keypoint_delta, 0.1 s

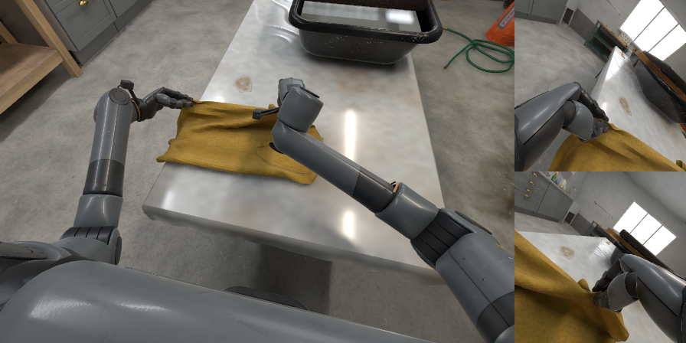R 77 469 531, 1 93 36, 4 -36 93, 0, tips 14 37 124, 24 51 125, 6 52 126, -13 48 121. L -219 502 589, 94 32 15, 22 -22 -95, 0, tips 16 -36 124, 24 -48 124, 6 -48 125, -13 -47 121. Base. Head 12 57. Camera 1277, 0 84 54, 100 0 0

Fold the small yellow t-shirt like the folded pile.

R497502486504497510505495509t508539479i498476487m500485492r500501500 L499502494501496500503492501t506461479i498523489m500512493r500500500 B500500500
